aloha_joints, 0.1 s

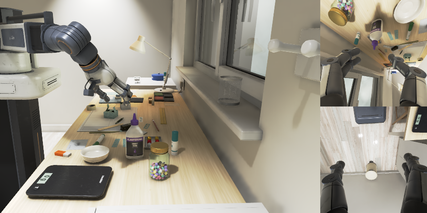R joints -25 115 109 0 -115 -65, 483 36 1157, 0 0 -100, 0 100 0, 126, tips 0 -75 146, 12 74 147, -12 74 147. L joints 44 91 60 -39 -98 15, 270 591 992, -53 37 -77, -49 -87 -7, 61, tips 0 41 145, 12 -37 146, -12 -37 146. Torso joints 665. Camera 1076 679 1191, -96 6 -27, 6 100 2
[0.761, 1.583, 0.060, -0.686, -1.708, 0.264, 0.48, 0.000, 0.041, 0.145, 0.012, -0.037, 0.146, -0.012, -0.037, 0.146, -0.444, 2.015, 0.109, 0.000, -2.011, -1.127, 1.00, 0.000, -0.075, 0.146, 0.012, 0.074, 0.147, -0.012, 0.074, 0.147, 0.665]

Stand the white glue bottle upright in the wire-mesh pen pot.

[0.771, 1.501, 0.058, -0.787, -1.660, 0.227, 0.51, 0.000, 0.042, 0.145, 0.012, -0.041, 0.146, -0.012, -0.041, 0.146, -0.444, 2.015, 0.109, 0.000, -2.011, -1.127, 1.00, 0.000, -0.075, 0.146, 0.012, 0.074, 0.147, -0.012, 0.074, 0.147, 0.665]
